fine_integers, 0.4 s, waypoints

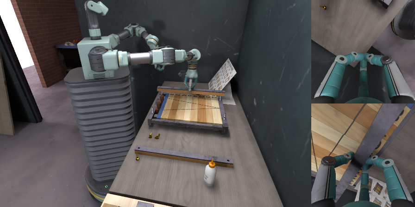R 630 -81 147, -5 -6 -100, 44 90 -7, 19, tips 0 -32 147, 8 9 142, -2 8 146. L 480 213 219, 25 -1 -97, -77 -60 -19, 0, tips 0 7 143, 6 -2 142, -5 -2 142. Base. Camera 156 -1166 663, 17 86 -48, 98 -21 -3
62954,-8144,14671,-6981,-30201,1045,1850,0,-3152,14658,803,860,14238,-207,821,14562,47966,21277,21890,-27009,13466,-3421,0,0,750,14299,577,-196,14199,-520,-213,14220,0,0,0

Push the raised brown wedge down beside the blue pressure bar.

62793,-8092,14225,-6971,-30197,1100,329,0,-549,13549,-841,-513,12939,1908,-1369,12359,47900,21327,21904,-26930,13602,-3450,279,0,1279,14510,1098,-494,14509,-924,-419,14527,-3,-1,-5
